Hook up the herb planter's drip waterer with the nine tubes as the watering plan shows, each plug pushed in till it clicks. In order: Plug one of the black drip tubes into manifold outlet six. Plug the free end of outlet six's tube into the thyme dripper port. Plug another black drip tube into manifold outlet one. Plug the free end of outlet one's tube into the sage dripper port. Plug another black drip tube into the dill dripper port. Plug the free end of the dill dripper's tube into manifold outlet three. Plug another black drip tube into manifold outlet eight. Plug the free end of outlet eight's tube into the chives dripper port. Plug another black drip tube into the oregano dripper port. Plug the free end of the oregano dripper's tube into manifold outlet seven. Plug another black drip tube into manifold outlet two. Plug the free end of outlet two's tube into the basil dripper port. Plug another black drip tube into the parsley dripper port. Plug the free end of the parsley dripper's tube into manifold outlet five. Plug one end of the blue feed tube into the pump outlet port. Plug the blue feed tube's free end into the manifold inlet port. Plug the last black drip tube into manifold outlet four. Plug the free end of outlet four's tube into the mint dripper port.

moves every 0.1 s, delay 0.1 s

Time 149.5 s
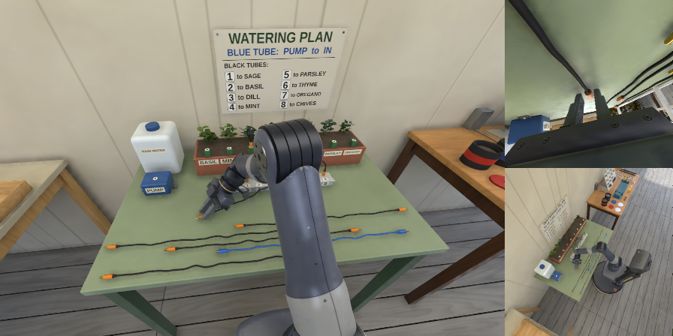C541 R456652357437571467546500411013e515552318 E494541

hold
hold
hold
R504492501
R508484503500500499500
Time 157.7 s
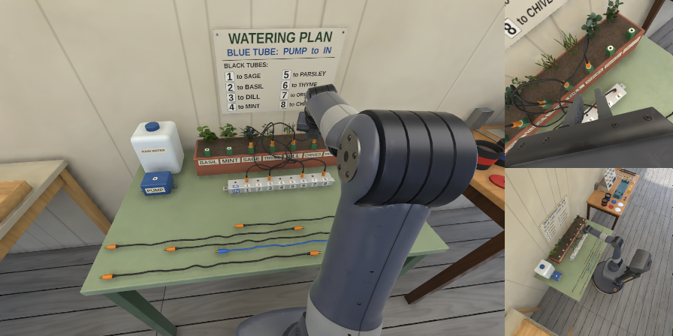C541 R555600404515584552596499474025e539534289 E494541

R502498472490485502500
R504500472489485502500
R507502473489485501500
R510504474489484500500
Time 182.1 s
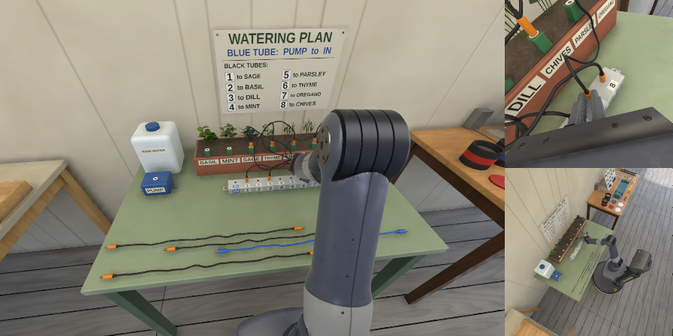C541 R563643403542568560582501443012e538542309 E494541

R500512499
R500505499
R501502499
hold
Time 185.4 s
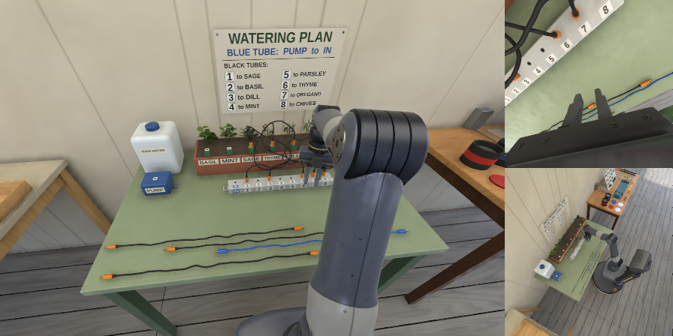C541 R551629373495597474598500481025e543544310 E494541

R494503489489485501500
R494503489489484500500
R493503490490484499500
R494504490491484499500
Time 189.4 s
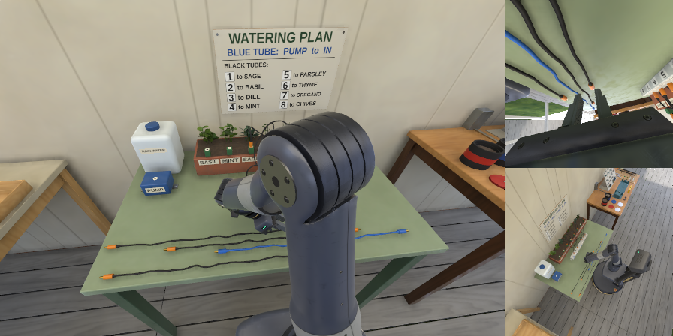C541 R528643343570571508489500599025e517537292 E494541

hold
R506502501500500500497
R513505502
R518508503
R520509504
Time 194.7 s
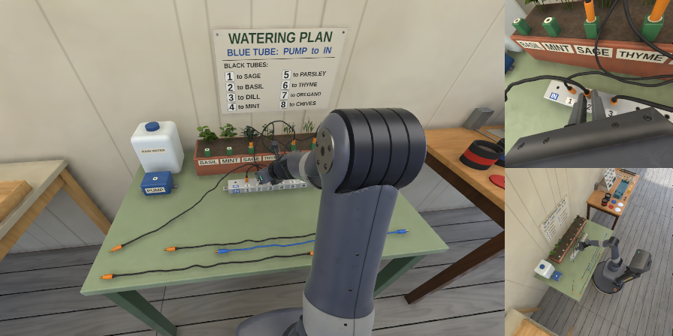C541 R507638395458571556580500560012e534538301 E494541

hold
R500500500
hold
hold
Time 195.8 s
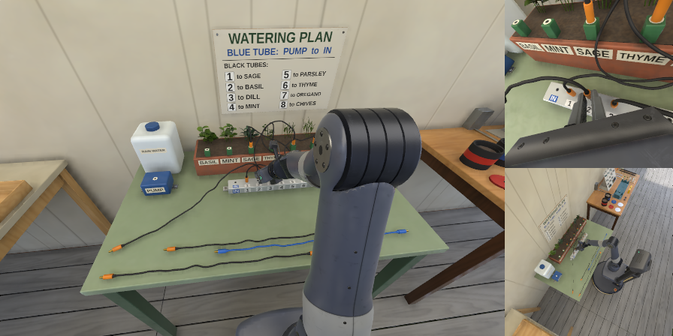C541 R507639396458571557580500560012e535539302 E494541

R501506499501500501500
R500505499
R500504500
R501503500
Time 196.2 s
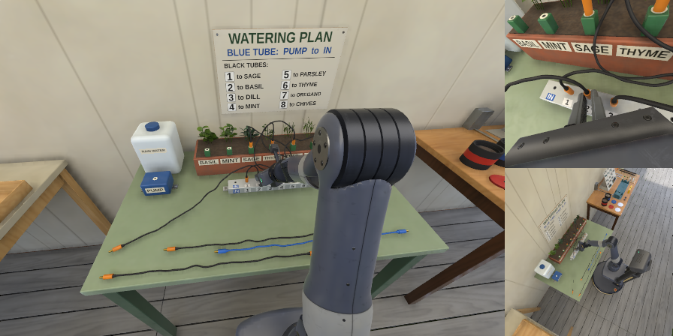C541 R507642396457570558580500560012e535540304 E494541

hold
hold
R501505500
R501508500
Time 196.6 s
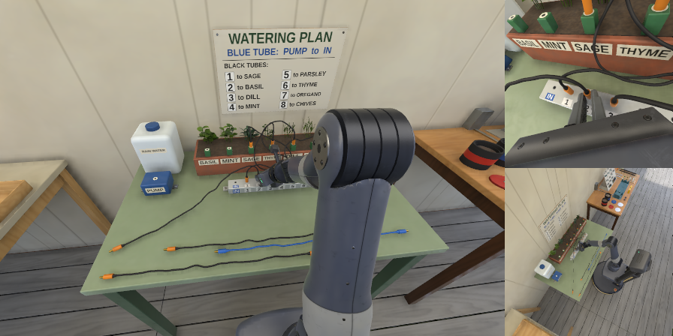C541 R507642396457570558580500560012e535540304 E494541

R501510500
R501512499
R501512499
hold
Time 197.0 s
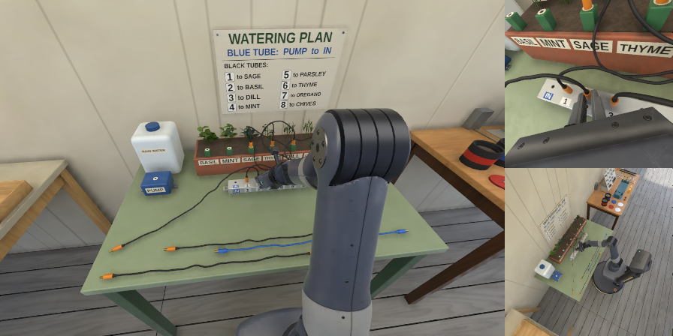C541 R507644396456569558580500560012e535541306 E494541

R501505500
R501502500
R501501500
hold
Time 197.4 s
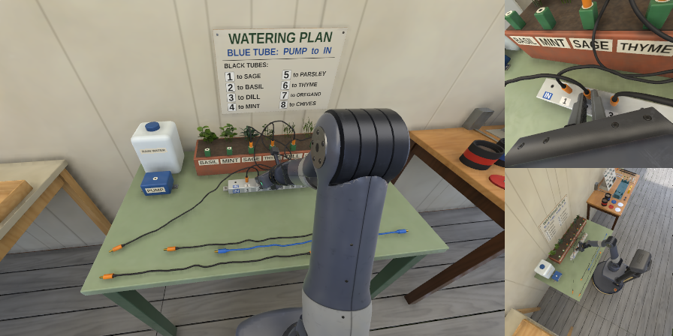C541 R507644396457569558580500560012e535541305 E494541

hold
R501500499
R501500499500500499514
hold
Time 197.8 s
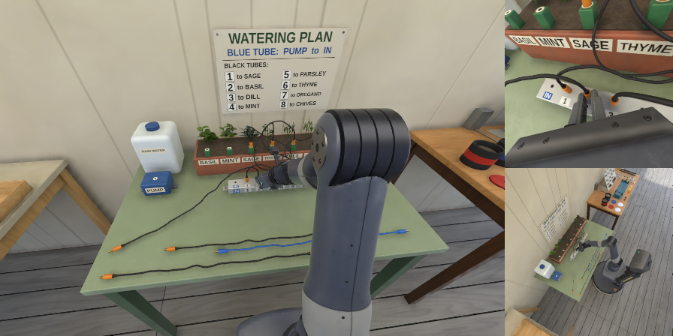C541 R507644396457570557580500560017e535541305 E494541

hold
hold
R501498499
R504493495
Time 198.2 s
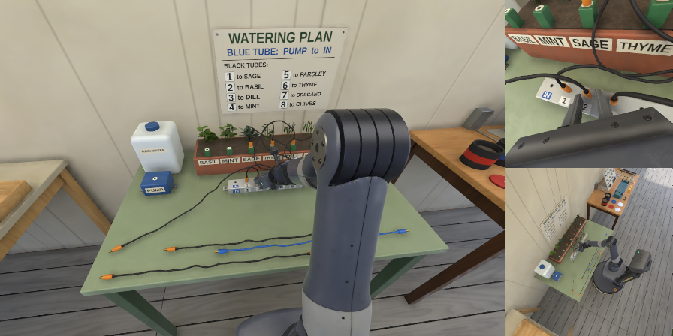C541 R507644396457570557580499560026e535540305 E494541

R507488490
R511482484499500500500
R514476480498500499500
R514476477494500496500
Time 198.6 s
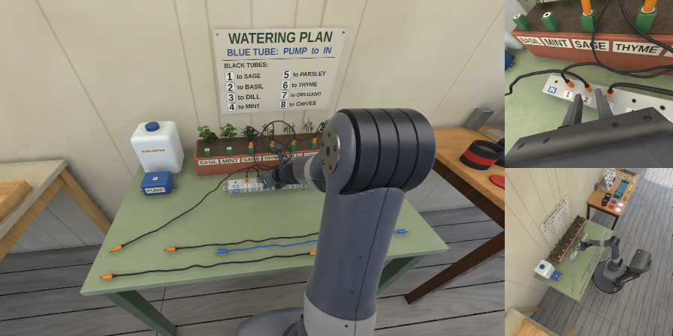C541 R512636389458571556580500560026e536536295 E494541

R512480477489501492500
R510484476486501490500
R506489474485501489500
R495495475485502489500
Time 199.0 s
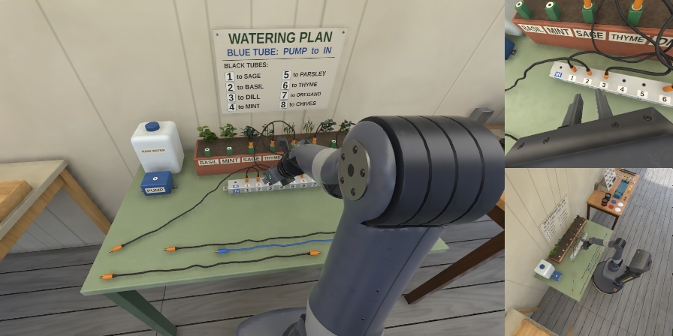C541 R516629378469585542581500559026e536533283 E494541

R483499478484503489500
R476501482484503489500
R473501486485504490500
R471502487485505490500
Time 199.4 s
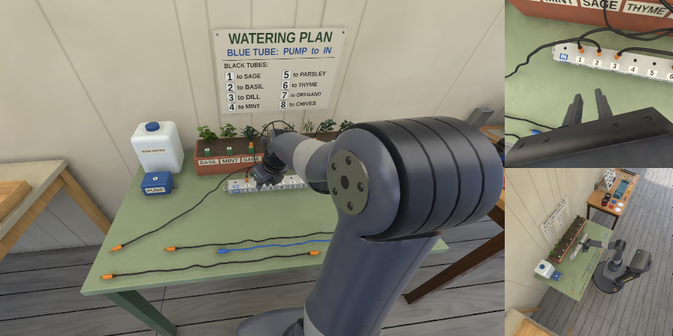C541 R506629370486596522584500555026e531533284 E494541

R471502488485505491500
R471501488485505492500
R470501488484506492500
R470502489485508492500
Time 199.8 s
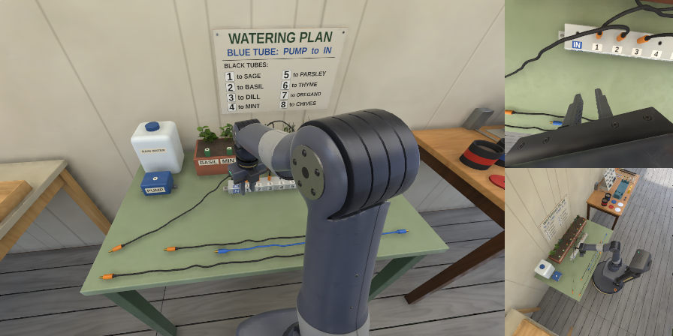C541 R493630365501600500588500547026e523537294 E494541

R471502489485509493500
R470501488485510495500
R470501489486510495500
R471502489486510496500
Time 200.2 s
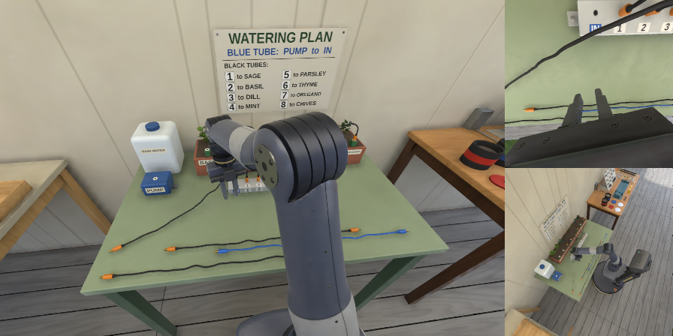C541 R480630360509597477594499534026e513544304 E494541

R470502489486512497500
R471501489487513497500
R471502489488514498500
R470502489489515499500
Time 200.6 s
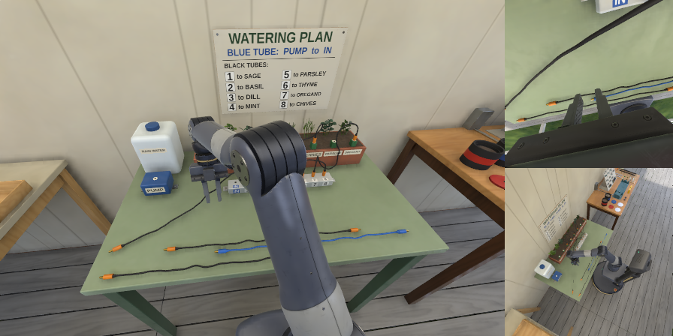C541 R466632355507590457599499515026e505552313 E494541

R470502489490515500500
R470502489491515501500
R470502489491516501500
R471501489492517501500
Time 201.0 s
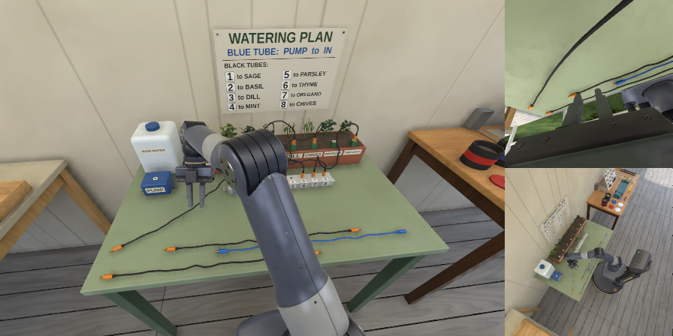C541 R452633351495583444600500491026e500558317 E494541

R472502489493517502500
R471503489494517502500
R471503489495518502500
R471504489496518502500
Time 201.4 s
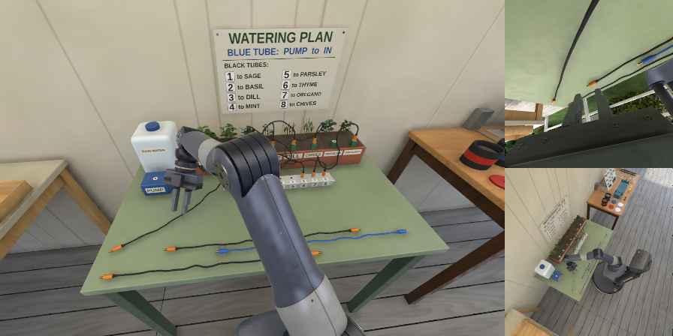C541 R439634346478577440594500465026e498559317 E494541

R472504490496518503500
R471505490497518503500
R471506490498519502500
R472507490499519502500
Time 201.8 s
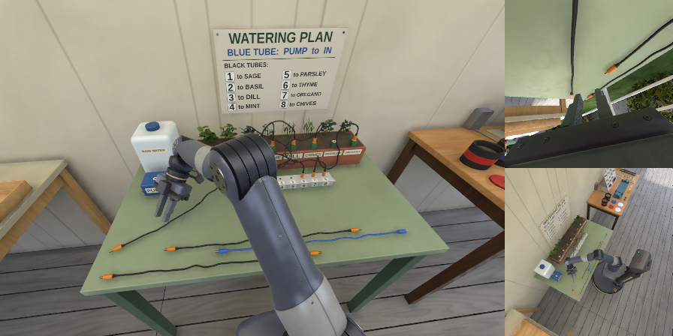C541 R425637342459573445580500440026e497557314 E494541

R473507490499518502500
R473507490499518501500
R472508490500518501500
R476507491500515501500
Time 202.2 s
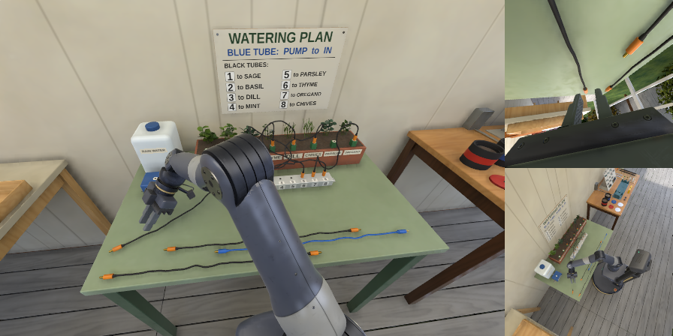C541 R413641337444571457561500421026e494555309 E494541

R482505493500510501500
R487504495500506500500
R491503496
R496501498
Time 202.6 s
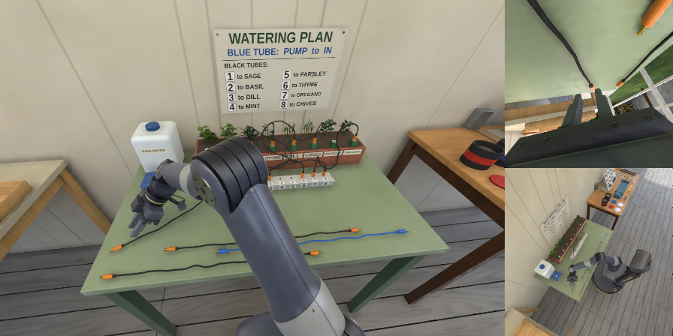C541 R406643335440571463552499415026e492555307 E494541

hold
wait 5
R501498499
hold
hold
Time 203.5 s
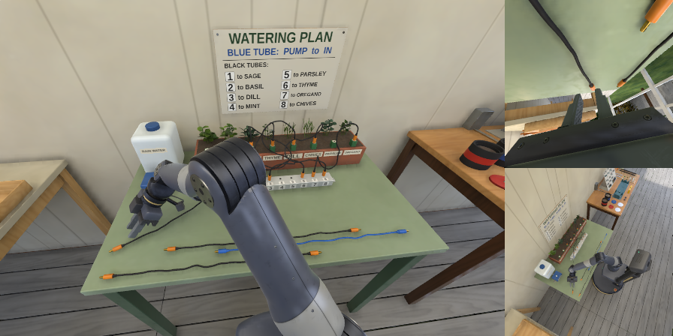C541 R406643335440571463553500415026e492555307 E494541

hold
R496502495500500500497
R490505491
R486507487500499501500
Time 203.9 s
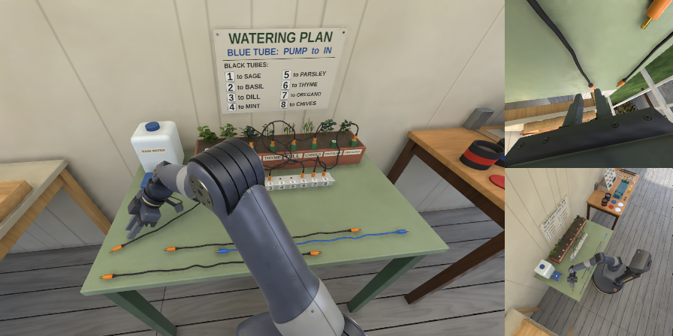C541 R403644333440571463553500415023e490556307 E494541

R484507486
R485508487
R488508490
R493509493
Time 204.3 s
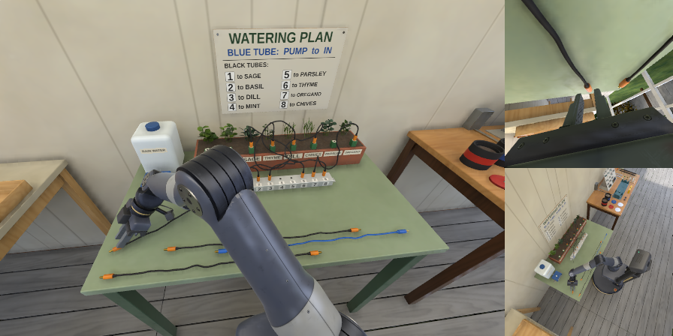C541 R397648328440571462553500415023e486559305 E494541

R497509496
R499507498500499500500
R500504499
hold
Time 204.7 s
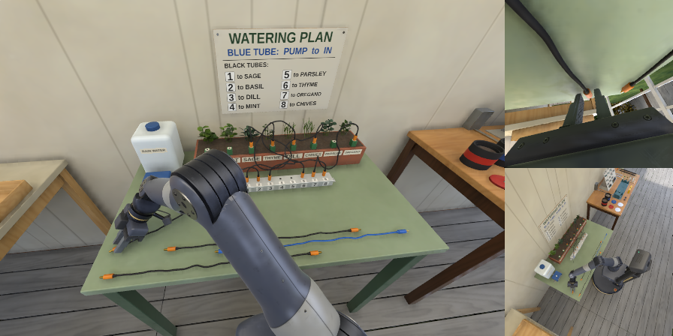C541 R396652327441571462554500416023e484561306 E494541

hold
R501500500501500500478
hold
hold
